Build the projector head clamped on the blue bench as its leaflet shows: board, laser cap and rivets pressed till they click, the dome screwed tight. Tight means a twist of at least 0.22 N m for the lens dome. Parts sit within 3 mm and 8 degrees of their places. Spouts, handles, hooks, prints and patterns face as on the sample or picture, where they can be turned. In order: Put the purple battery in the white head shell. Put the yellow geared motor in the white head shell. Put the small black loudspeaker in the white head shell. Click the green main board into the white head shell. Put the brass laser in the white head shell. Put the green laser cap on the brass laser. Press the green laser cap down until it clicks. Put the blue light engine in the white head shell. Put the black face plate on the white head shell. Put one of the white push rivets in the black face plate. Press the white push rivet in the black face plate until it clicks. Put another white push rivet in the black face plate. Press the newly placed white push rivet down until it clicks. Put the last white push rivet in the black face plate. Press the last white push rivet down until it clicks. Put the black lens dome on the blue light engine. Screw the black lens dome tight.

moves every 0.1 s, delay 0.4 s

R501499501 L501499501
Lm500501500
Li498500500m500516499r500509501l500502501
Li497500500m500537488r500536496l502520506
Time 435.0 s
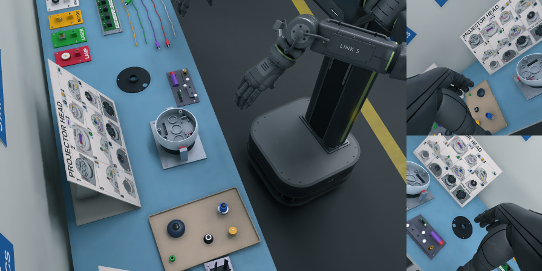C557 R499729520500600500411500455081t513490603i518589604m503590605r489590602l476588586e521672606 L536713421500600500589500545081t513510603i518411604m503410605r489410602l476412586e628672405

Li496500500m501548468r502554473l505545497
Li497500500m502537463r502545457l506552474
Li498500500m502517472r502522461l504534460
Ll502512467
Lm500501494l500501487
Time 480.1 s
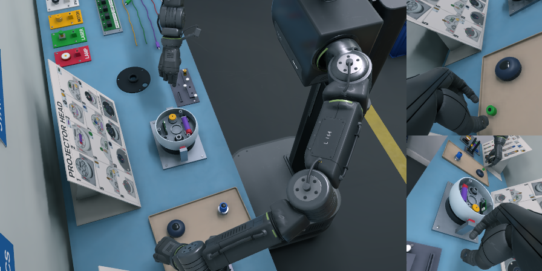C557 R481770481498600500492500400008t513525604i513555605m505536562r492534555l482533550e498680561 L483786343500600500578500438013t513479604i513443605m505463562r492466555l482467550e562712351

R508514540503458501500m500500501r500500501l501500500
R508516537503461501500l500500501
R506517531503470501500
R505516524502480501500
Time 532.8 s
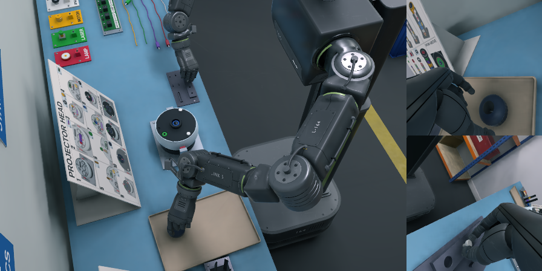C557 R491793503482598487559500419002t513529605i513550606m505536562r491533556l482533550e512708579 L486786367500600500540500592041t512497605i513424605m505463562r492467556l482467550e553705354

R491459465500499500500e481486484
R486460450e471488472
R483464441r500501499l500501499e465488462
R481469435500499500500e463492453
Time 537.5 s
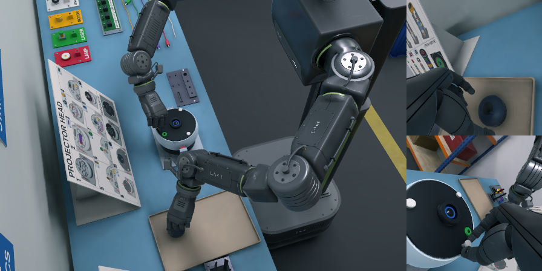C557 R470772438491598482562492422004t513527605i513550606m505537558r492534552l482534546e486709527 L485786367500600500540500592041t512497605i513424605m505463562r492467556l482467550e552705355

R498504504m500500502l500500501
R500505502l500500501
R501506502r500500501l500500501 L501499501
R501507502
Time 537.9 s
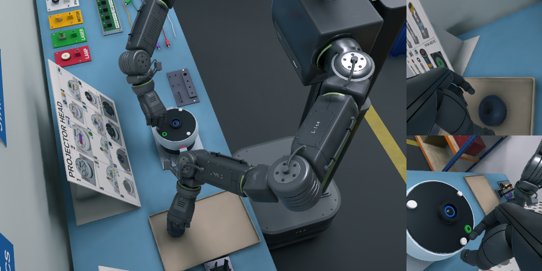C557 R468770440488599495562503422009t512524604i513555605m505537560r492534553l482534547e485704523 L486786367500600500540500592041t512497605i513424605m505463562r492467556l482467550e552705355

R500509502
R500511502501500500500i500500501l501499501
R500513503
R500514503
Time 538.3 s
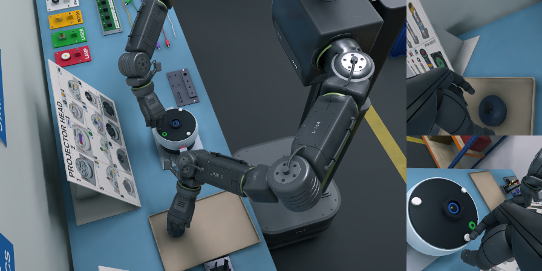C557 R468772440486599500562508422009t512524604i513555605m505536562r492534555l482534548e485702521 L486786367500600500540500592041t512497605i513424605m505463562r492467556l482467550e552705355

R499514504i499503502
Ri499505502
Ri499506502
Ri499507502
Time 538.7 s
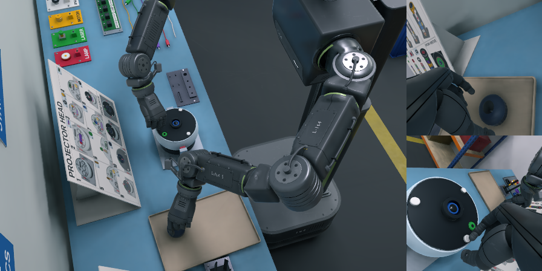C557 R468772440486599499562508422008t512524604i513552604m505536562r492534555l482533550e485703521 L486786367500600500540500592041t512497605i513424605m505463562r492467556l482467550e552705355

Ri499508502
Ri499508503
Ri499509503
Ri499510503 L498500501
hold
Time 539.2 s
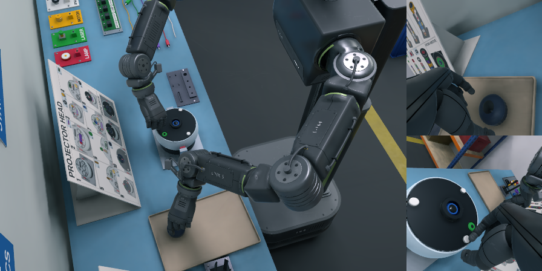C557 R468772440487599499562507422007t512524604i513551604m505537562r492534555l482533550e485704521 L486786367500600500540500592041t512497605i513424605m505463562r492467556l482467550e552705355

Ri499511502 L498500500
hold
Ri499512502
Ri499512503 L499500501
Ri499513503
R499507504
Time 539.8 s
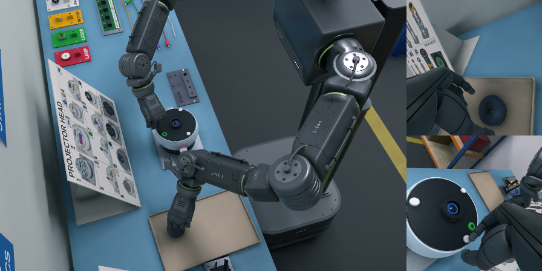C557 R468772440487599499562507422008t512524604i513552605m505537562r492534555l482533550e485704521 L486786367500600500540500592041t512497605i513424605m505463562r492467556l482467550e552705355

R499496505i499514503
R501483515501501500500e498485513
R504470531501503498500
R508465550500506497500i500496499
R510470566500508496500i500491498
R510480575500508495500i500490498e517487570
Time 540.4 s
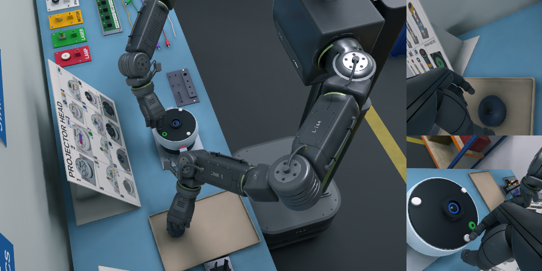C557 R468772441487599500562508422010t512524604i513555606m505537562r492534555l482533550e485703521 L485786367500600500540500592041t512497605i513424605m505463562r492467556l482467550e552705355

R509487579500508494500e524491571
R509492579499508493500e529496567 L500500501
R509494578499509493500
R509497571500507495500
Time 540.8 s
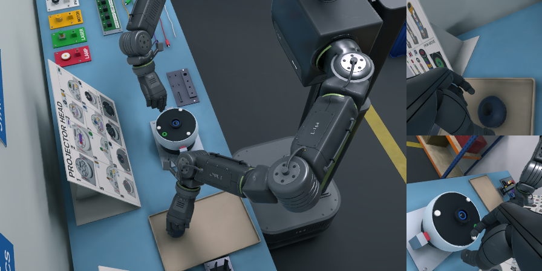C557 R469762455489599501557507418012t512524604i512560607m505537562r492534555l482533550e487695538 L485786367500600500540500592041t512497605i513424605m505463562r492467556l482467550e552705355

R508498559500505496500
R506499540
R503500521
hold
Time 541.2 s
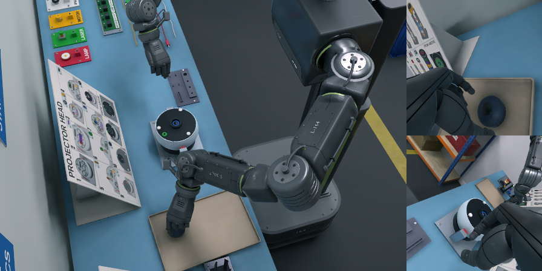C557 R473758483496600500549502413010t512524604i512555606m505537562r492534555l482533550e497693563 L485786367500600500540500592041t512497605i513424605m505463562r492467556l482467550e552705355

R501500501
hold
hold
hold
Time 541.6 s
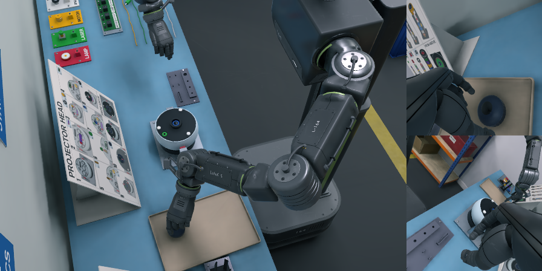C557 R475757499499600499545500411009t512524604i512555606m505537562r492534555l482533550e506695575 L485786367500600500540500592041t512497605i513424605m505463562r492467556l482467550e552705355

hold
L502500499
R502500499 L503500499
hold
L502499500
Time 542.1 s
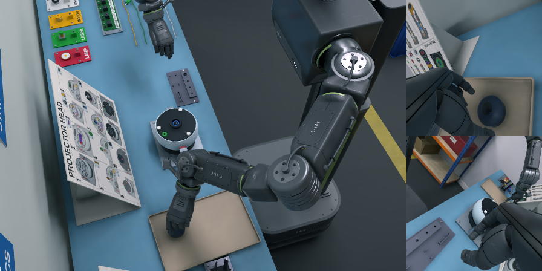C557 R475758499500600500545500411009t512524604i512555606m505537562r492534555l482533550e507695575 L485786367500600500540500592041t512497605i513424605m505463562r492467556l482467550e552705355

R501499500
hold
L500500500
L498508498
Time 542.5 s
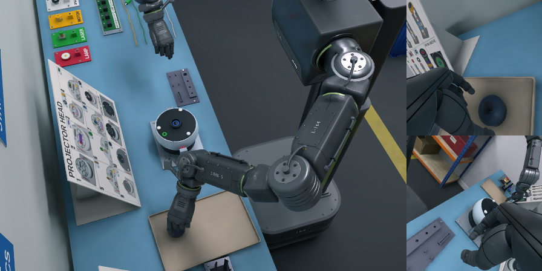C557 R475758499500600500545500411009t512524604i512555606m505537562r492534555l482533550e507695575 L486786367500600500540500592041t512497605i513424605m505463562r492467556l482467550e552705355

L495516496e491505506
L496522496
L498522499t500499500i500502500
L500516500t500496500i500505500
hold
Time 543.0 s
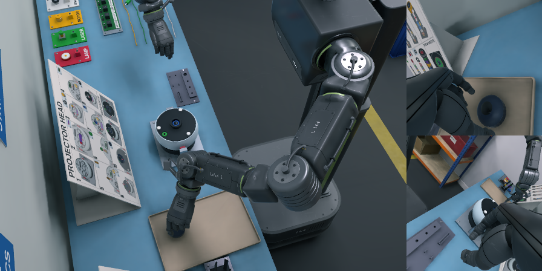C557 R475758499500600500545500411009t512524604i512555606m505537562r492534555l482533550e506695575 L485788367500600500540500592041t512497605i513424605m505463562r492467556l482467550e552705355

Li500505500
Lt500497500i500505500
Lt500497500i500505500
Lt500497500i500505500
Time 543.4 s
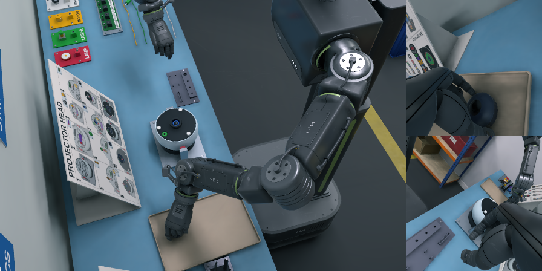C557 R475758499500600500545500411009t512524604i512555606m505537562r492534555l482533550e507695575 L484795366500600500540500592038t512496605i513427605m505463562r492467556l482467550e549709357

Lt500499500i500502500
Lt501494500i501507500m500500498r500499498l500500498
Lt501493500m500500497r500500497l501500498
L501498501t501492499i501508499
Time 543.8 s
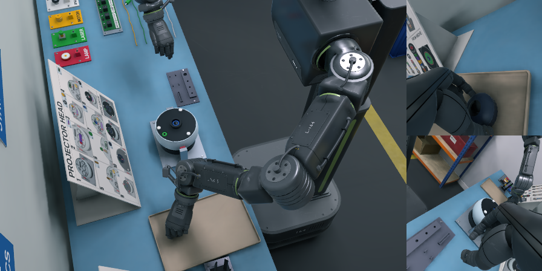C557 R475758499500600500545500411009t512524604i512555606m505537562r492534555l482533550e507695575 L484795366500600500540500592033t512493605i512432605m505463562r492467556l482467550e549709357

L501489505t500491499m500500497r500500498l501500498
L501478512500499500500i500508499m500500497r500500498
L500468529500495500500r500500498l500500498e485478507
L500463547500490500500m500500497r500500498l500500498e468464519
L499462561500486499500
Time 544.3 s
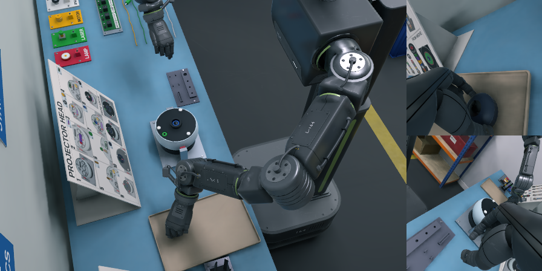C557 R475758499500600500545500411009t512524604i512555606m505537562r492534555l482533550e507695575 L484795366500600500540500592032t513492604i513433606m505463559r492467553l483467548e549709357

L499463568500484499500e446445551
L499466572500483499500t501492500m500499499r500499498l500499499e446444564
L500468573499482499500e452449572
L501472574499482499500e461460576
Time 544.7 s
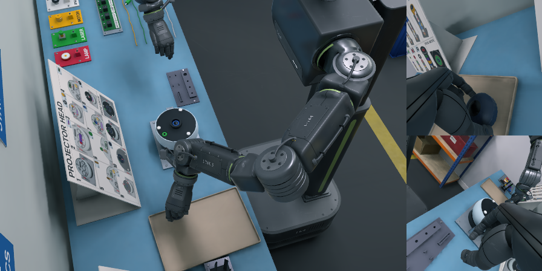C557 R475758499500600500545500411009t512524604i512555606m505537562r492534555l482533550e506695575 L484784378499600501533500594031t512492604i512433605m505463556r492467551l482467546e545702359

L500475576500482499500e469468579
L500480576500483500500e476476580
L499485576501484500500e483484580
L500493567501487500500e489493570
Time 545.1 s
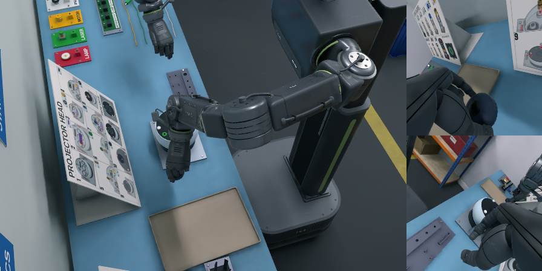C557 R475758499500600500545500411009t512524604i512555606m505537562r492534555l482533550e506695575 L483772403500600500513500599032t512492604i512433605m505462555r492466549l482466545e528684379

L500500554501490500500e493503556
L501506534e495509536
L501511519
L501509507
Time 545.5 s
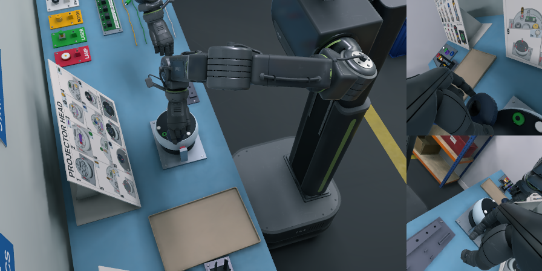C557 R475758499500600500545500411009t512524604i512555606m505537562r492534555l482533550e506695575 L483766430500600500492500600032t513492604i512433605m505462555r492466549l482466545e519674407

hold
hold
hold
hold
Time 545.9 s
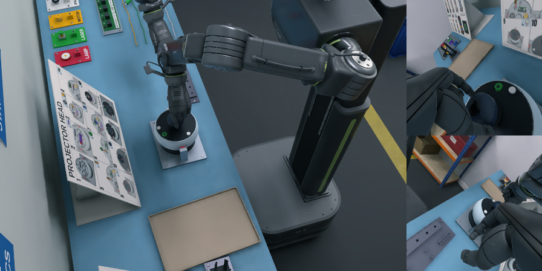C557 R475758499500600500545500411009t512524604i512555606m505537562r492534555l482533550e506695575 L483768442500600500486500599032t513492604i512433605m505462555r492466549l482466545e517675422

hold
hold
L502500498
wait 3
L501501498500499500500t499492499r500499499l500499499
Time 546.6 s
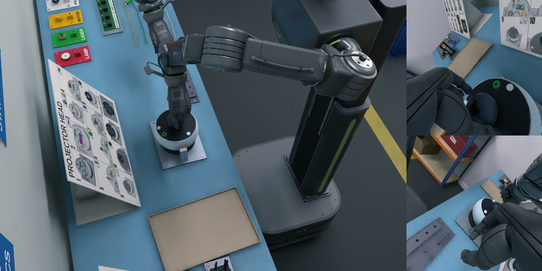C557 R475758499500600500545500411009t512524604i512555606m505537562r492534555l482533550e506695575 L483769442500600500486500599032t513492604i512433605m505462555r492466549l482466545e517676423

L501502498
L501504498
L501505498
L501505499
L501505499e498508498
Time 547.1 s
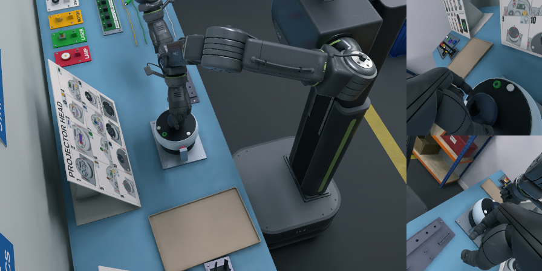C557 R475758499500600500545500411009t512524604i512555606m505537562r492534555l482533550e506695575 L483769442500600500485500599032t512492604i512433605m505462555r492465548l482466544e517676422

hold
Lt501492500
hold
hold
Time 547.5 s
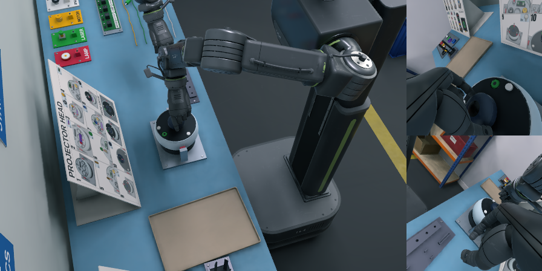C557 R475758499500600500545500411009t512524604i512555606m505537562r492534555l482533550e506695575 L483771442500600500485500599032t511492604i512433605m505462555r492465548l482465544e516678422

hold
L502499499500523500500t501488500i501511499m500500499e500501487
L501500499500546500500t501487499i501512498e501503470
L501500500500562500500t501486499r499499499l500500499e502509456
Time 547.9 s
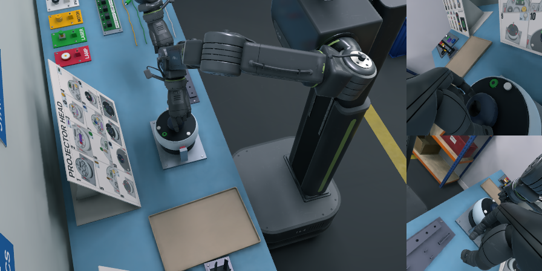C557 R475758499500600500545500411009t512524604i512555606m505537562r492534555l482533550e506695575 L483772442500600500485500599032t512492604i512433605m505462555r492465548l482465544e516679422

L500499500501566501500t500486499m500500499e505505455
L500499500501567501500
L500500501501568500500t499487499e512498455
L501499502500568500500e517512441
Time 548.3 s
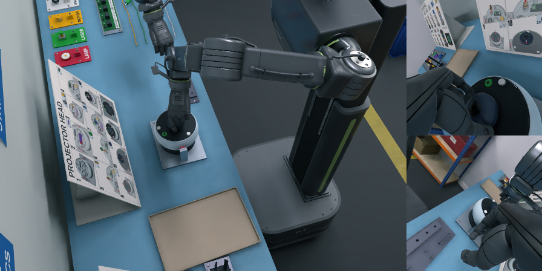C557 R475758499500600500545500411009t512524604i512555606m505537562r492534555l482533550e506695575 L483772442501600500518500598032t513492605i512434605m505462554r492465548l482465544e516679417

L502499501500568500500e523521433
L502499500501568501500e528522435
L502500500501568501500t500490499i501509499e528515447
L503500500501568501500t500497500i500503500e524506462
